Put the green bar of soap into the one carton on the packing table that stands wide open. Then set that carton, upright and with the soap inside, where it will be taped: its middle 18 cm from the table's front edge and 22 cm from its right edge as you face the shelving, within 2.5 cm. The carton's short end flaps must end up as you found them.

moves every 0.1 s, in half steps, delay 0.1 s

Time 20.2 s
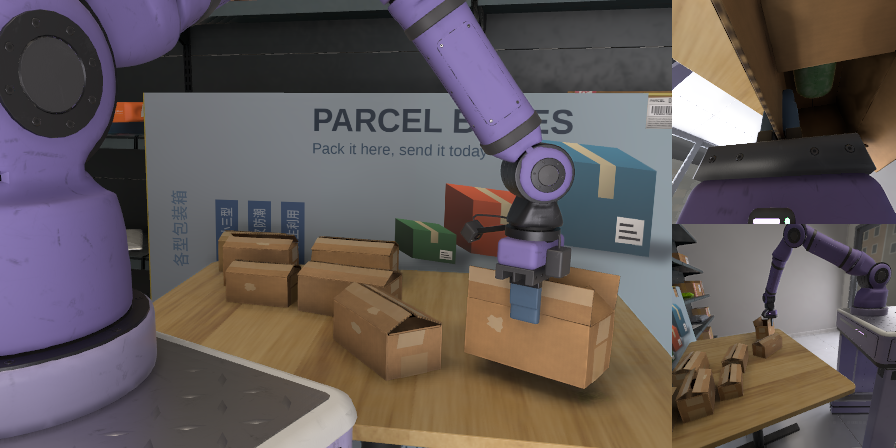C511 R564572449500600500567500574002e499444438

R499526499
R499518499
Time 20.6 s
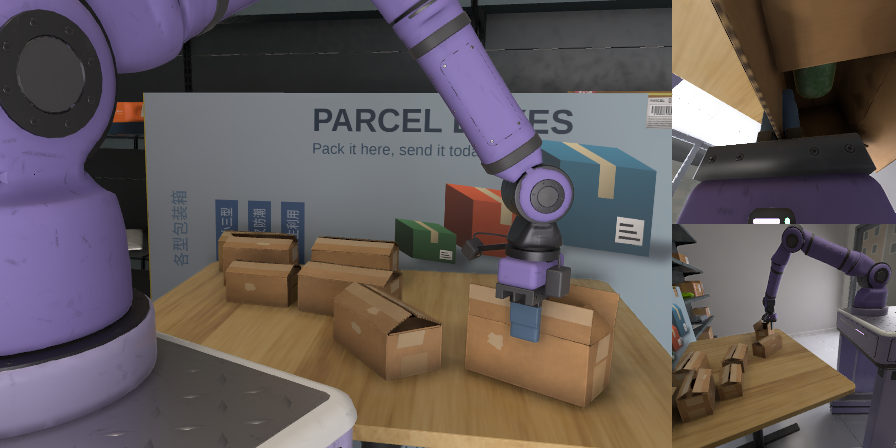C511 R565578449500600500567500574002e501447439

R499500499500500500500
hold
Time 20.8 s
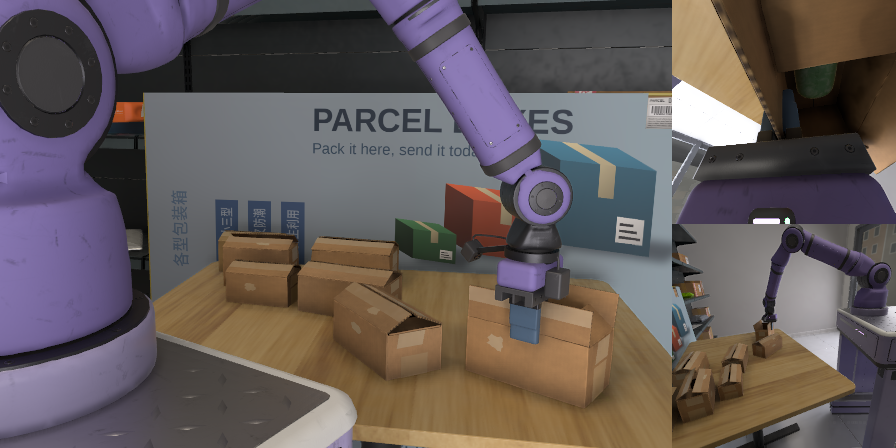C511 R565578449500600500567500574002e501447439

R499500499500500500534
hold
hold
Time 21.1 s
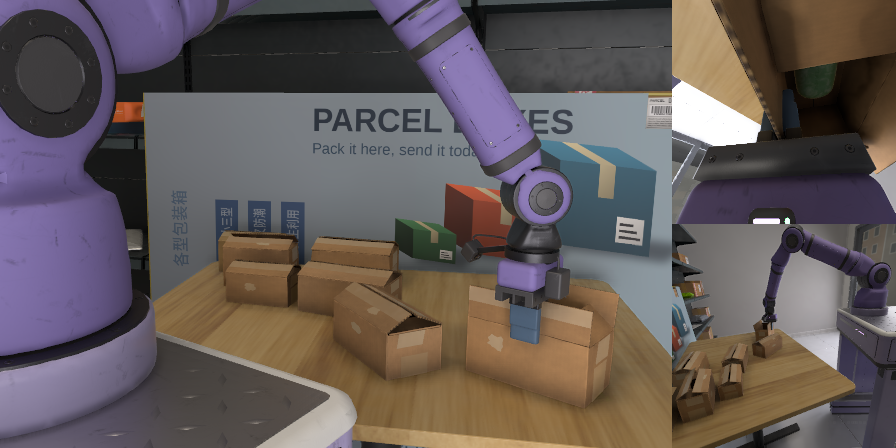C511 R565578449500600500567499574006e501447439

hold
R499494499
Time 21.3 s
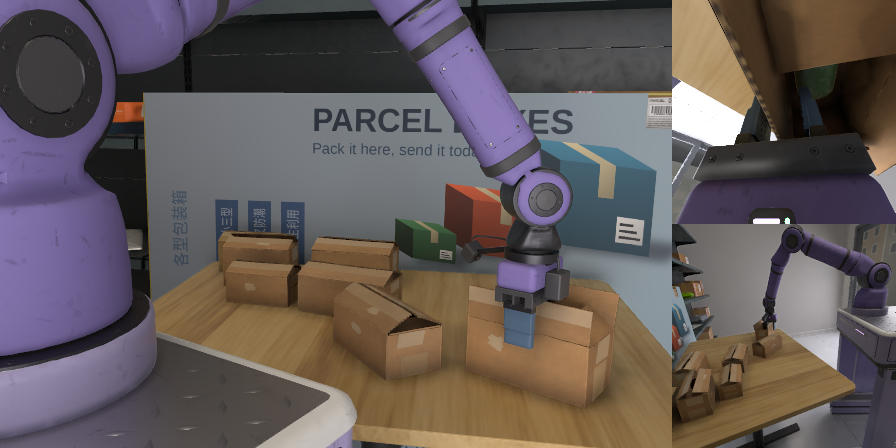C511 R565578449500600500567500574036e501447439

R499474499
R499450501
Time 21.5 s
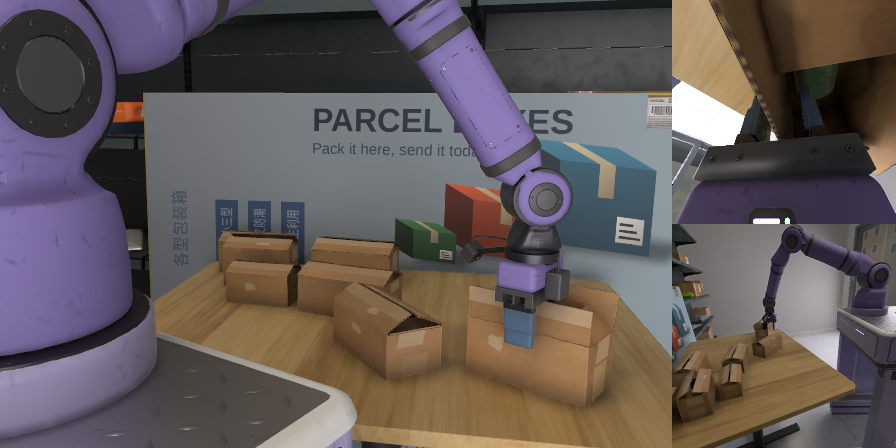C511 R565578449500600500567500574036e501447439

R499420501e474450487
R499398499e465436482
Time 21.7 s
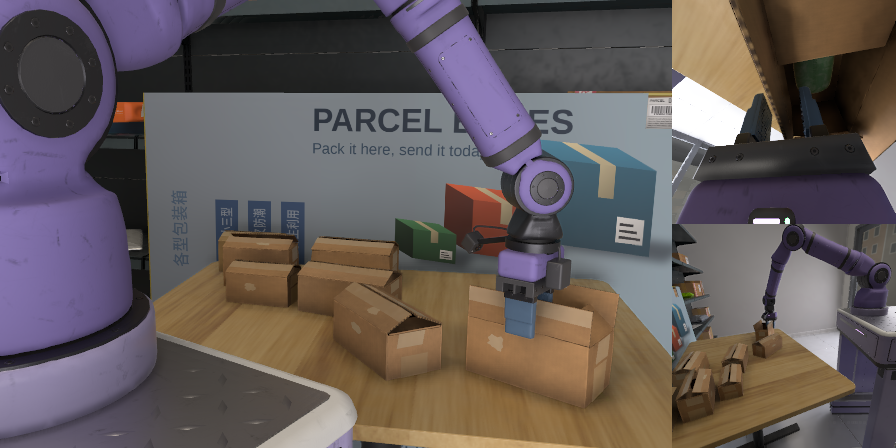C511 R565573449500600500567499574036e499444438

R500390497e459436480
R499396499e462442479
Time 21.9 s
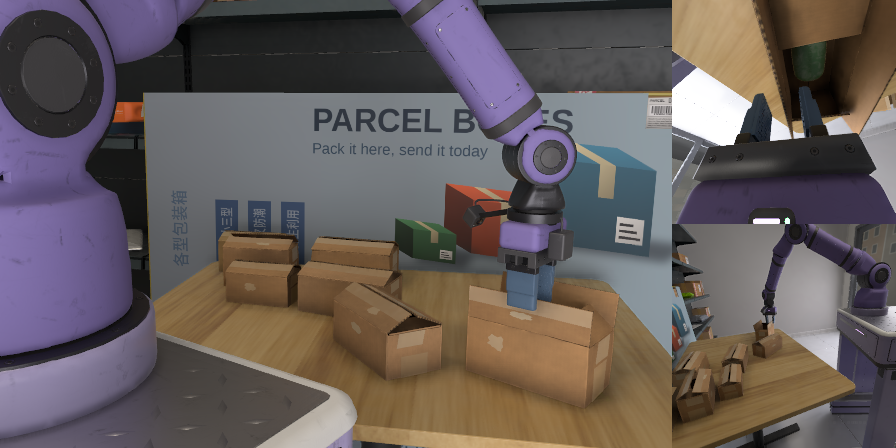C511 R565562449500600501567499574036e495436436

R499416499e471456482
R497442500e480472490
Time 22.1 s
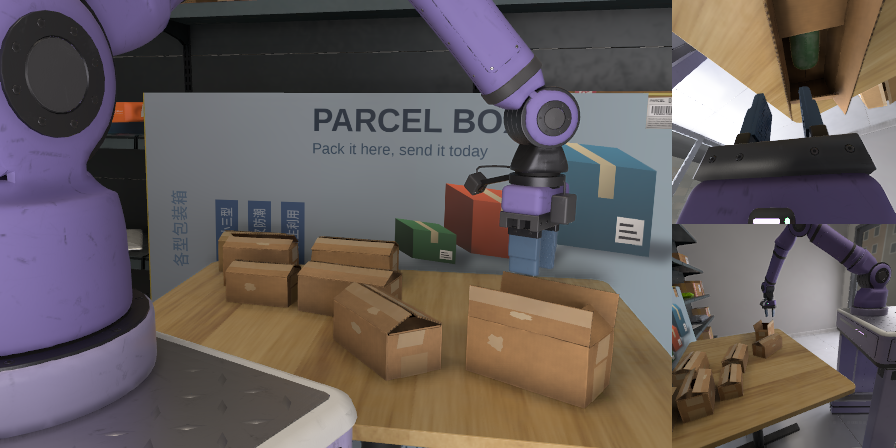C511 R565551449500600501567499574036e491429433

R499472499e491488495
hold
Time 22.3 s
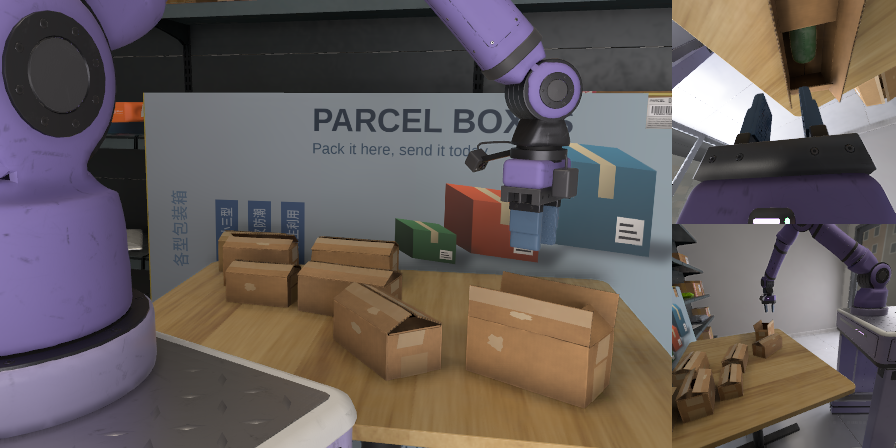C511 R565543449500600501567499574036e488425432

R499498499
hold
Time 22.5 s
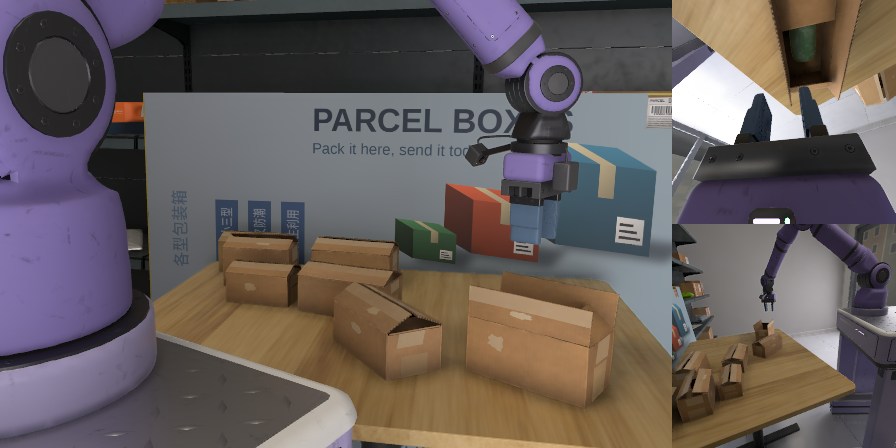C511 R565543449500600500567500574036e488425432

hold
hold
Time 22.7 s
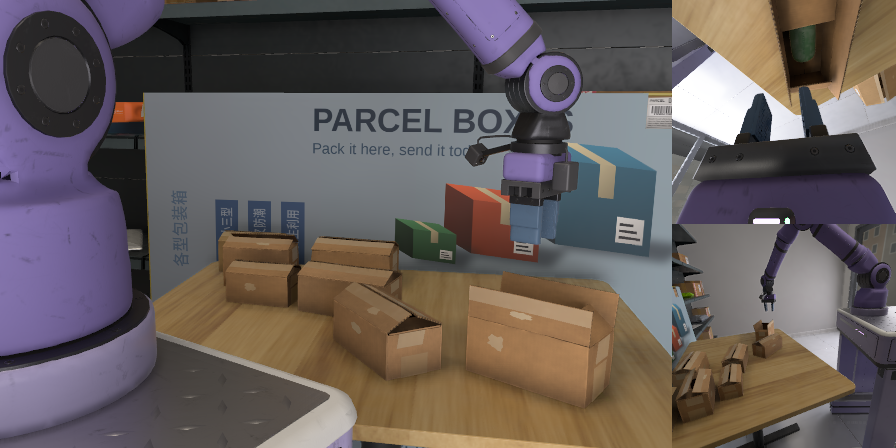C511 R565543449500600500567500574036e488425432

hold
hold
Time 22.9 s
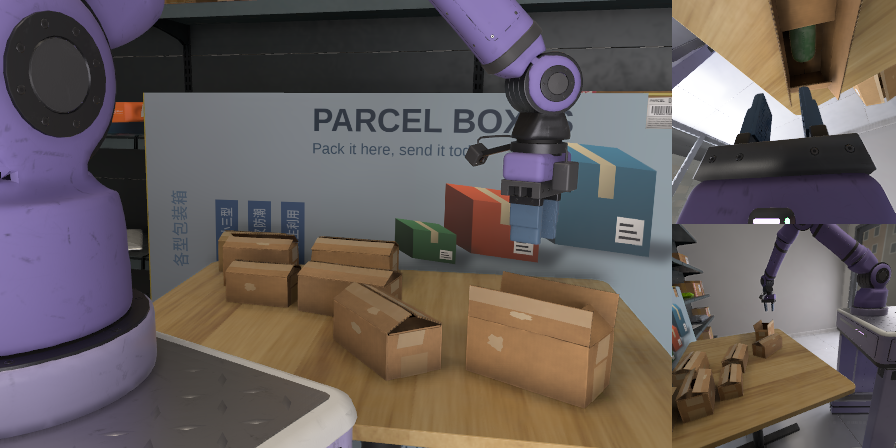C511 R565543449500600500567500574036e488425432

hold
hold
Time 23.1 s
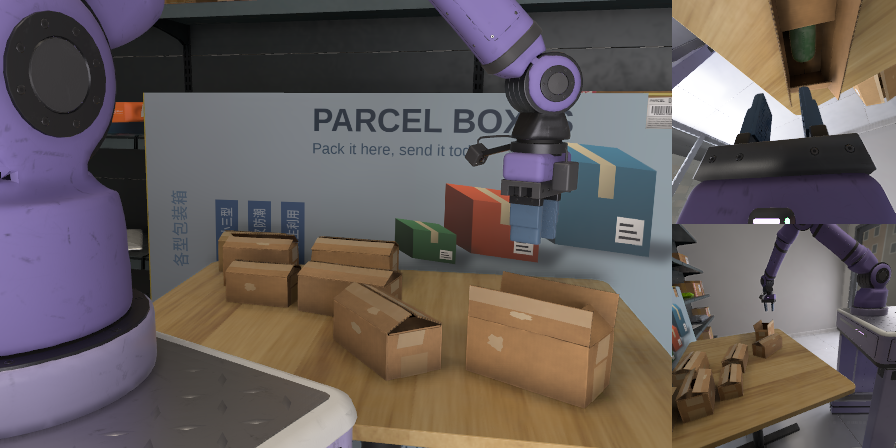C511 R565543449500600500567500574036e488425432

done
